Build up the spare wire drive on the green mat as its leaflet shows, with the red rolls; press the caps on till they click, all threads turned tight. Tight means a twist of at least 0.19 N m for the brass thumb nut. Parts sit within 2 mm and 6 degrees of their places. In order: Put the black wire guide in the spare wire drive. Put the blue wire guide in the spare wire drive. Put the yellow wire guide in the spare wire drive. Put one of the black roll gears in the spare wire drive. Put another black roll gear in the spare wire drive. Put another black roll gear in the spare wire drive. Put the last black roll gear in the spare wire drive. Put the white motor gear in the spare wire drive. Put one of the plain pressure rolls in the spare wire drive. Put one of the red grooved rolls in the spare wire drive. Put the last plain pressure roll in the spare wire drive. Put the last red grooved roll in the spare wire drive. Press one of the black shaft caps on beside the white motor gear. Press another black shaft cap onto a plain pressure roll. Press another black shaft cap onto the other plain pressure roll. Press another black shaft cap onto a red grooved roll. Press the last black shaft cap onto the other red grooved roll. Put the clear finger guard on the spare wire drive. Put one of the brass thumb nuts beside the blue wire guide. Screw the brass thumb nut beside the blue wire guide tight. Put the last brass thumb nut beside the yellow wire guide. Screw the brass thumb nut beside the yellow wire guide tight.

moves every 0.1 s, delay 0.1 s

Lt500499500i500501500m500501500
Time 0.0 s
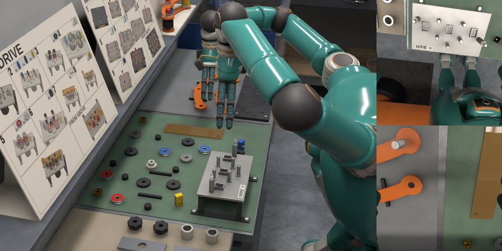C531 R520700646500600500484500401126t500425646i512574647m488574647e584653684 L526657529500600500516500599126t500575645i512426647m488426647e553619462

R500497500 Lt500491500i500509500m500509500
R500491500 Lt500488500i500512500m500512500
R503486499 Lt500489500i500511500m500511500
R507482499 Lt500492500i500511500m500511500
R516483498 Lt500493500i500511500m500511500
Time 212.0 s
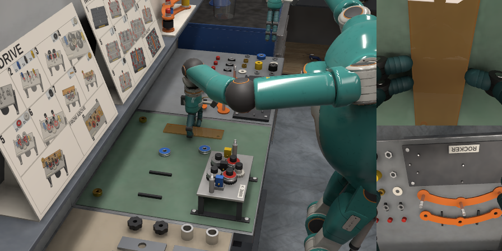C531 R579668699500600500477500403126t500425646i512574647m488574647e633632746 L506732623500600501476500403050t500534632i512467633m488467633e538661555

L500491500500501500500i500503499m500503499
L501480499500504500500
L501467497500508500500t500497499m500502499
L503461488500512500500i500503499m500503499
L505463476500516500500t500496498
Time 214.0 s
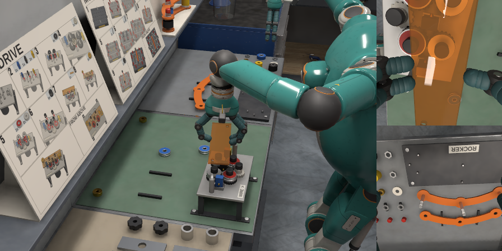C531 R579668699500600500477500403126t500425646i512574647m488574647e633632746 L524693544500600500401499514048t500533631i512468632m488468632e572634489

L505506479499508500500
L502506490
L500503496
hold
hold
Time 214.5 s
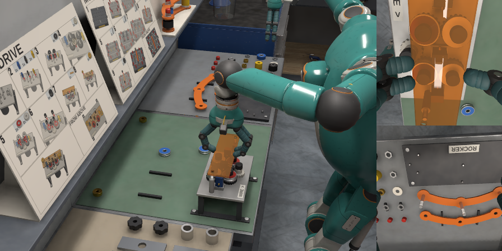C531 R579668699500600500477500403126t500425646i512574647m488574647e633632746 L526696536500600500403500524048t500533631i512468632m488468632e581632484

hold
L500500501
L500501501500501500500
L500503501
L500504501
L500504500
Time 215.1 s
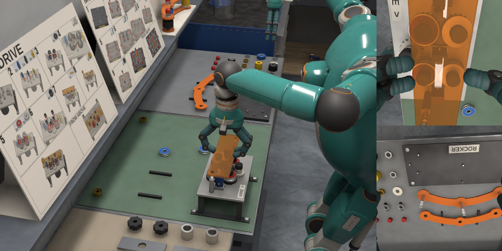C531 R579668699500600500477500403126t500425646i512574647m488574647e633632746 L526697536500600500403500524048t500533631i512468632m488468632e580633484

L500504500
L500504500
L500505500
L500505500
L500504500
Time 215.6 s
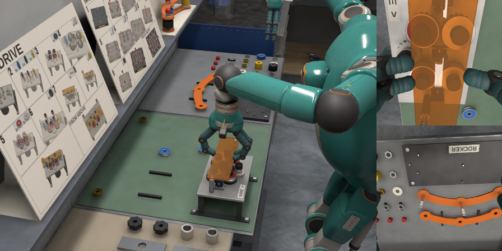C531 R579668699500600500477500403126t500425646i512574647m488574647e633632746 L526699536500600500403500524048t500533631i512468632m488468632e580633484

L500504500
L500504500
L499503500
hold
L500500500
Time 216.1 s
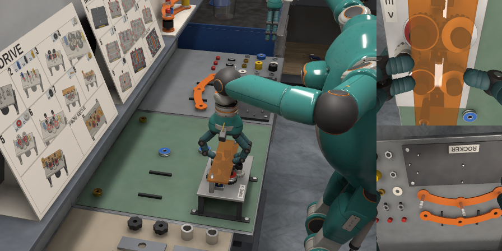C531 R579668699500600500477500403126t500425646i512574647m488574647e633632746 L526701536500600500403500524048t500533631i512468632m488468632e580634484

hold
hold
Lt500498499i500502499m500502499
Lt500499500i500501500m500501500
Lt500502502i500498502m500498502
Lt500503504i500497504m500497504
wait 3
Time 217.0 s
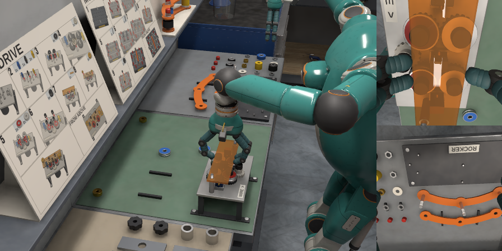C531 R579668699500600500477500403126t500425646i512574647m488574647e633632746 L526701536500600500403500524054t500536635i512465636m488465636e580634484

hold
L500497500
L500491500
L494487499500502500500
L483488498498506499500t500501500i500499500m500499500
L469492498495511500500
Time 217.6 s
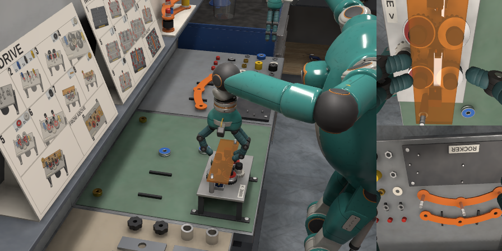C531 R579668699500600500477500403126t500425646i512574647m488574647e633632746 L524697536500600499404500527054t500536635i512465636m488465636e580633484

L454496498493517501500e467508521
L445501496491523502500e463512526
L442506496489529503500e465514528
L443513496488532505500e470513527
L445518495488533507500
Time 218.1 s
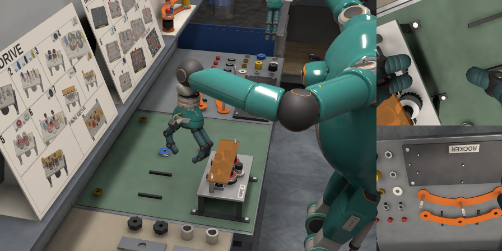C531 R579668699500600500477500403126t500425646i512574647m488574647e633632746 L497697534493599485423505563055t500537635i512464636m488464636e562639496

L448524495489533509500
L450527495490534511500
L450529496491534512500
L449530498493534513500
L447528501495533513500
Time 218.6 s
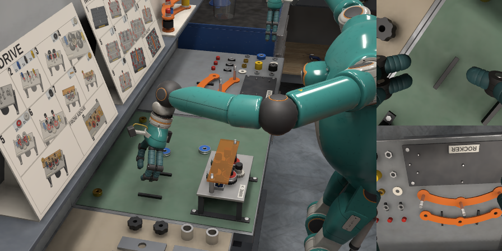C531 R579668699500600500477500403126t500425646i512574647m488574647e633632746 L468711532465591480473511596055t500537635i512464636m488464636e553647505

L445526504496532513500
L447523507497527512500
L453519508499521510500
L462514508500515507500
L475509505500509505500
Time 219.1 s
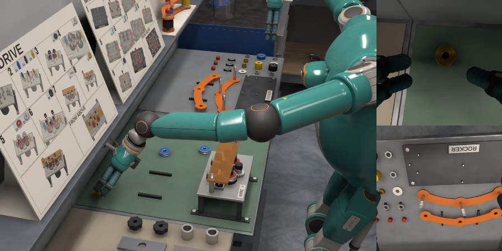C531 R579668699500600500477500403126t500425646i512574647m488574647e633632746 L440722535443582498520516597055t500537635i512464636m488464636e546660517

L486505503500505503500
L494502501
hold
hold
hold
Lt500495495i500505495m500505495
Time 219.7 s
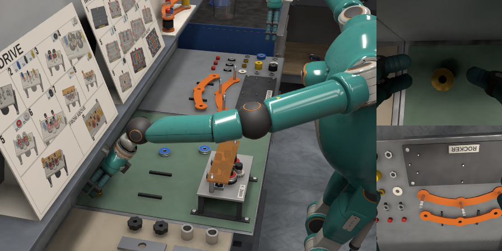C531 R579668699500600500477500403126t500425646i512574647m488574647e633632746 L435724537440580502525517595055t500537635i512464636m488464636e543664527

Lt500495494
Li500505496m500504496
Li500504498m500503498
Li500504500m500504500
Lt500499500m500504500
Lt500498501i500502500
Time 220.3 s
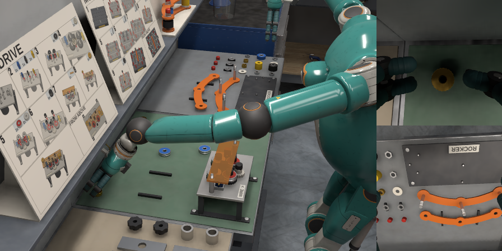C531 R579668699500600500477500403126t500425646i512574647m488574647e633632746 L435724537440580502525517595044t500532629i512471631m488471631e543664527

Lt500497501m500501500
L499501500t500496499i500502499m500501499
L499503501t500497500i500501500m500501500
L499507502m500501500
L499511501m500499500
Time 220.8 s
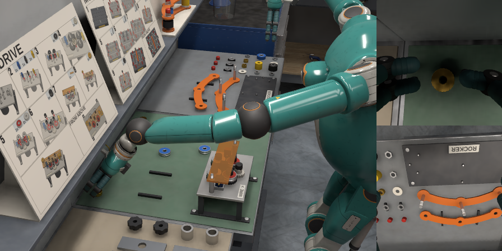C531 R579668699500600500477500403126t500425646i512574647m488574647e633632746 L434725537440580502525517595037t500528629i512474630m488474630e543665527

L499513501m500499500
L499510501
L499506500
L500502500
hold
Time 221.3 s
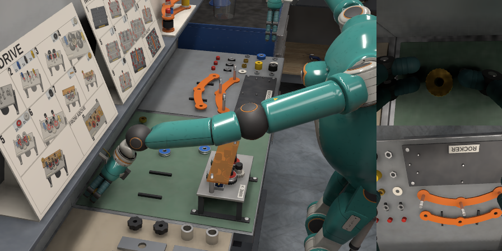C531 R579668699500600500477500403126t500425646i512574647m488574647e633632746 L434730537440580502525517595037t500527630i512474631m488473631e542668531

hold
hold
Lt500493500i500508500m500508500
Lt500488500i500512500m500512500
Lt500492500i500508500m500509500
Lt500500499i500500499m500500499
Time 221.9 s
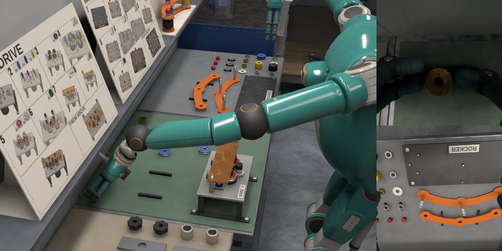C531 R579668699500600500477500403126t500425646i512574647m488574647e633632746 L434730537440580502525517595025t500522630i512480631m488479631e542668531

Lt500500498i500499499m500500498
Lt500497496i500501498m500502497
L500497500
L500491500t500495499i500504499m500505499
L504486499500498500500m500506499
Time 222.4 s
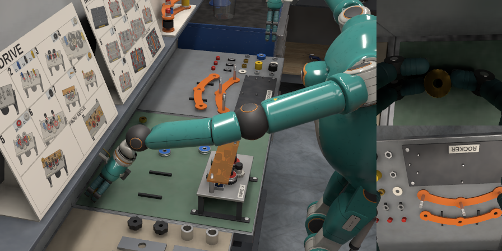C531 R579668699500600500477500403126t500425646i512574647m488574647e633632746 L434730537440580502525517595020t500519628i512483629m488480629e542667531

L513484497500495500500
L522484494500493500500t500496499i500502500m500507498
L532485492500489500500t500495498i500502500
L539485492500485500500i500502500
L545483492500480500500i500502500m500508498
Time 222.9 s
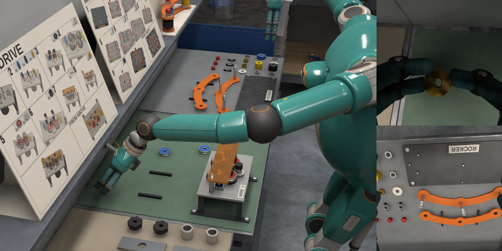C531 R579668699500600500477500403126t500425646i512574647m488574647e633632746 L443722535440580495514517598017t500518629i512486629m488480631e548659514

L551481490500476500500t500495498m500508497
L553477489500473500500
L551474489501470499500
L548469489501469499500
L546466488500469499500
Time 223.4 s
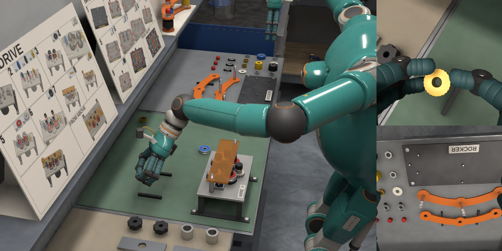C531 R579668699500600500477500403126t500425646i512574647m488574647e633632746 L471710528448579469469516594016t500518629i512488629m488480631e558649499

L546466487500470499500t500494498i500501500m500509497
L547468486500470498500e507482495
L549476485500473498500
L551485484500475499500
L546493485500480499500
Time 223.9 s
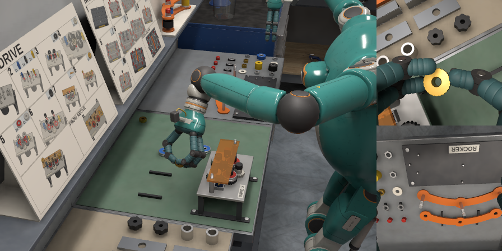C531 R579668699500600500477500403126t500425646i512574647m488574647e633633746 L497694520471580447425516564015t500517630i512489629m488480632e563640495

L538500487500486499500
L526504491500490498500t500495498m500509496
L515507496500494498500t500496498i500499500
L506506499500497499500
L502503499
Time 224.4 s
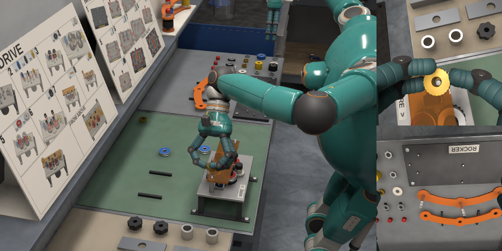C531 R579668699500600500477500403126t500425646i512574647m488574647e633633746 L515694514486580442412516544016t500517630i512489629m488480632e570637489

hold
hold
hold
L499501501500500498500
L498503502500500496500
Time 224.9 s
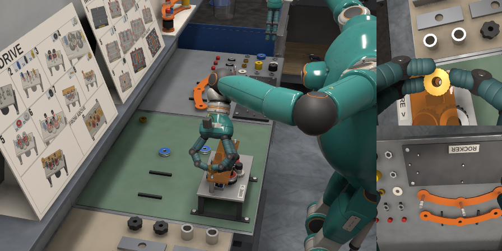C531 R579668699500600500477500403126t500425646i512574647m488574647e633633746 L516695513487580441411517543016t500517630i512488629m488480631e570638489

L498505501
L499505500501500499500
L500504500
L500504500500500500500
L500504500
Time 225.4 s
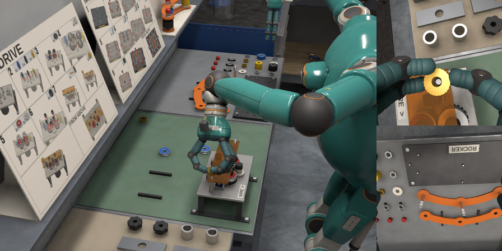C531 R579668699500600500477500403126t500425646i512574647m488574647e633633746 L515697514490581442412520543016t500517630i512488629m488480631e569639490

L500504500
hold
Lt500496498
Lm500508496
Lt500499499i500498501m500507497
Lt500498499
L499501500t500499500i500500501m500504499
Lt500499500i500501499m500500501
Lt500501500i500500499m500499500
Lt500503500i500497500m500497500
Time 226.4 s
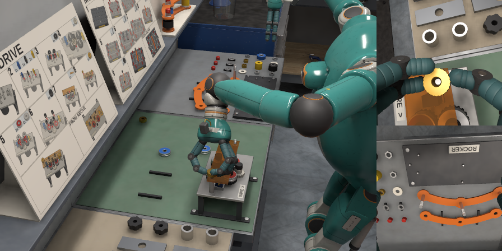C531 R579668699500600500477500403126t500425646i512574647m488574647e633633746 L515698514490581442412520543018t500518630i512488629m488479632e569639490

L500501500t500505500i500495500m500497499
Lt500508500i500489501m500493499
Li500490501
Lm500498500
Li500496501m500501500
